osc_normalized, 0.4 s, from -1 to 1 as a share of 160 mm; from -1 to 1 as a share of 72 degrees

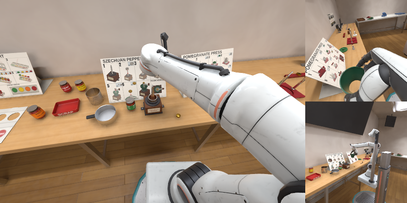R 518 -25 1058, 64 -15 -75, -23 -97 -1, 65, tips 21 9 177, 22 127 178, 9 63 89, -14 60 79, -31 60 73. Base. Head -1 48. Camera 19 155 1426, 67 -1 -74, -2 -100 0

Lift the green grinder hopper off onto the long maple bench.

[-0.005, -0.423, -0.384, 0.000, 0.001, -0.081, 0.27, 0.009, -0.002, 0.005, 0.000, 0.000, 0.000, 0.000, 0.000, 0.000, 0.000, 0.000, 0.000, 0.000, 0.000, 0.000, 0.000, 0.000, 0.000, 0.000, 0.000]
